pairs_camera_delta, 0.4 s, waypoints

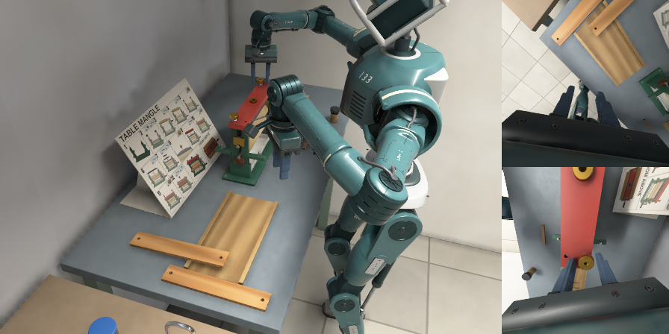R 34 -315 1566, -1 79 61, -100 0 -1, 37. L 72 3 1061, 0 80 60, -27 -58 77, 40. Base. Camera 952, 0 -80 -61

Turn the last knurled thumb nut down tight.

R: position x=-1 y=+0 z=+0 rotation rx=+0.5 ry=-40.2 rz=-30.4 | L: position x=+0 y=+0 z=+0
